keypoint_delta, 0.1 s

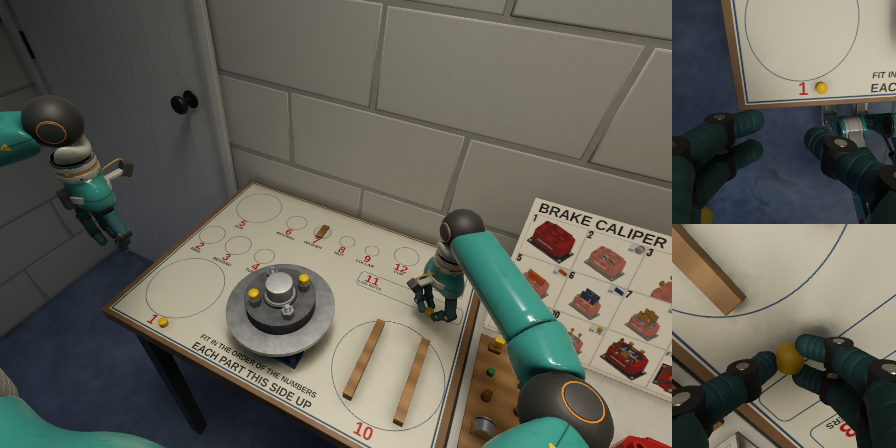R 234 657 457, -1 100 -1, -44 1 90, 9, tips 0 -12 145, 12 16 146, -12 13 146. L -387 499 485, 1 100 0, 85 -1 -53, 27, tips 0 23 145, 12 -21 146, -12 -22 147. Base. Camera 710, 3 67 74, 100 -5 0

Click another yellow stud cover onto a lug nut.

R448471491500500510500500487t500508497i500492497m500495498 L500501500503500497496500502t500500500i500500500m500500500
